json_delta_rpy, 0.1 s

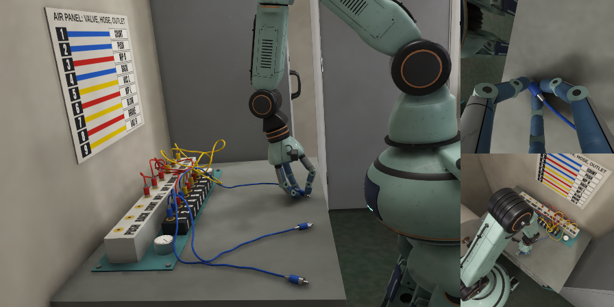R 275 -41 868, -28 5 -96, 94 -18 -28, 16, tips 0 -21 147, 11 7 147, -12 7 147. Base. Camera 253 1000 1271, 18 -95 -26, -98 -16 -11

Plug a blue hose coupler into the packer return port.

{"arm": {"position": {"x": 0.2, "y": 0.2, "z": 3.0}, "grip": 0.08, "thumb": {"thumb_x": 0.0, "thumb_y": 3.3, "thumb_z": -1.9}, "index": {"index_x": -2.2, "index_y": -1.4, "index_z": -2.2}, "middle": {"middle_x": 3.3, "middle_y": -1.9, "middle_z": -2.2}}}
